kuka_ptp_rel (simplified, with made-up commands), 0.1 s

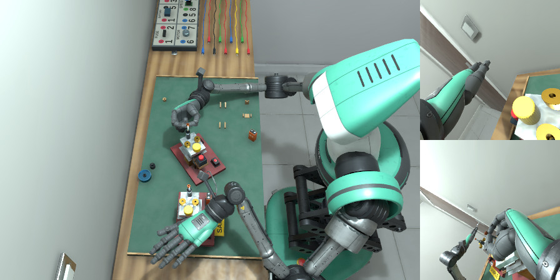R joints 51 35 -27 95 123 -42 30, 580 -45 191, -27 95 15, 96 27 3, 0, tips 18 37 106, 20 52 108, 7 44 68, -10 41 60, -21 40 55. L joints 55 40 -26 120 -4 -107 55, 585 316 125, 36 31 -88, -67 -57 -47, 29, tips 55 -104 74, 26 -143 97, 4 -153 102, -18 -145 97, -40 -122 85. Torso joints 162. Base. Camera 485 662 1157, 2 -57 -82, -100 -3 0

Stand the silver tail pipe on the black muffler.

R: PTP_REL {A1 -0.04, A2 -0.02, A3 -0.02, A4 -0.07, A5 0.24, A6 -0.16, A7 0.33}
R: GRIP(0.3)
L: GRIP(29.4)
